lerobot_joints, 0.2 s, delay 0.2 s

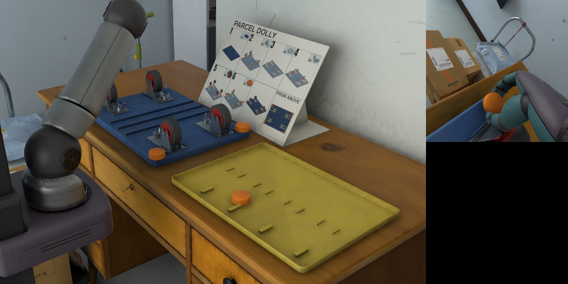R joints -22 49 44 74 4 52 -70, 363 497 56, -1 0 -100, -48 88 0, 36, tips 16 21 124, 24 72 125, 6 71 125, -10 43 55, -22 42 50. Torso joints 523. Base. Camera -258 -977 661, 54 71 -44, 80 -60 0
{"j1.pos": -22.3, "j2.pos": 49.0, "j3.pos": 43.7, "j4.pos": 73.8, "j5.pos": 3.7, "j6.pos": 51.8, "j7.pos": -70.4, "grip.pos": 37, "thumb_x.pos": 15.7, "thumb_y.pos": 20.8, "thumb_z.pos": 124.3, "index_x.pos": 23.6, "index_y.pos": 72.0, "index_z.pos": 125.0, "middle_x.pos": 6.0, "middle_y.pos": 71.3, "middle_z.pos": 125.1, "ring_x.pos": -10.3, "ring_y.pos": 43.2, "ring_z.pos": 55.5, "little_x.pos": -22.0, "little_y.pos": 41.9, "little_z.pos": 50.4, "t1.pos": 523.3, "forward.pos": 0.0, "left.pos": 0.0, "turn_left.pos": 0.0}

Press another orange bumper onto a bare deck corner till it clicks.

{"j1.pos": -22.3, "j2.pos": 49.1, "j3.pos": 43.6, "j4.pos": 75.0, "j5.pos": 3.4, "j6.pos": 50.1, "j7.pos": -70.8, "grip.pos": 21, "thumb_x.pos": 17.7, "thumb_y.pos": 48.1, "thumb_z.pos": 116.3, "index_x.pos": 21.5, "index_y.pos": 57.1, "index_z.pos": 122.1, "middle_x.pos": 6.0, "middle_y.pos": 59.8, "middle_z.pos": 121.1, "ring_x.pos": -10.5, "ring_y.pos": 43.5, "ring_z.pos": 55.0, "little_x.pos": -21.4, "little_y.pos": 41.5, "little_z.pos": 50.9, "t1.pos": 523.3, "forward.pos": 0.0, "left.pos": -0.1, "turn_left.pos": 0.0}
